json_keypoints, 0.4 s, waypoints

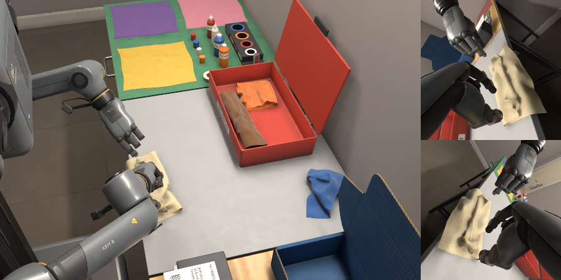R 360 -167 86, 39 3 -92, 6 100 6, 21, tips 17 21 123, 26 72 125, 6 44 75, -13 40 67. L 337 17 83, 38 4 -92, -26 96 -6, 20, tips 17 -21 124, 26 -71 125, 6 -44 75, -13 -40 66. Base. Camera 300 -844 971, 20 67 -72, 96 -28 1
{"right": {"points": [313.2, -170.8, 196.5, 358.8, -187.8, 84.9, 361.4, -147.0, 87.3], "thumb": [17.1, 20.6, 123.4], "index": [25.8, 72.1, 124.8], "middle": [5.6, 43.9, 74.9], "ring": [-13.1, 40.1, 66.7]}, "left": {"points": [290.9, 11.7, 194.1, 331.8, 35.7, 82.1, 342.0, -2.4, 84.6], "thumb": [16.7, -21.4, 123.8], "index": [25.7, -70.9, 125.2], "middle": [5.6, -43.9, 74.6], "ring": [-13.1, -39.9, 66.4]}, "base": [0.0, 0.0, 0.000]}

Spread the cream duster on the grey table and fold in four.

{"right": {"points": [391.7, -156.1, 189.6, 380.7, -178.6, 70.5, 383.7, -137.9, 69.5], "thumb": [17.1, 20.3, 123.4], "index": [25.7, 72.2, 124.8], "middle": [5.6, 43.7, 74.8], "ring": [-13.3, 40.1, 66.6]}, "left": {"points": [372.1, 5.8, 184.9, 356.2, 24.6, 65.8, 366.9, -13.7, 64.9], "thumb": [16.7, -21.9, 124.1], "index": [25.8, -70.7, 124.7], "middle": [5.6, -43.4, 74.7], "ring": [-13.4, -39.9, 65.8]}, "base": [0.1, 0.0, 0.000]}
